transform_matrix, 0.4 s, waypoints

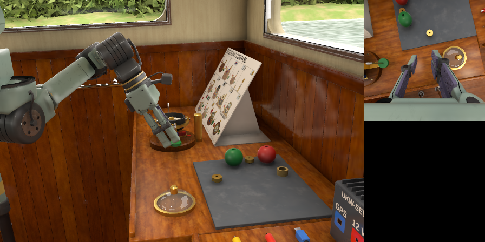R 605 -114 952, 47 -13 -87, -33 -94 -4, 33. Base. Camera 437 -937 1266, 22 92 -32, 97 -25 -4
matrix: 0.821 -0.328 0.468 0.605 -0.304 -0.944 -0.129 -0.114 0.484 -0.037 -0.874 0.952; gripper: 0.033
base: 0.000 0.000 0.000

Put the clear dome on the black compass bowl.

matrix: 0.864 -0.320 0.389 0.578 -0.295 -0.947 -0.125 -0.222 0.408 -0.007 -0.913 0.931
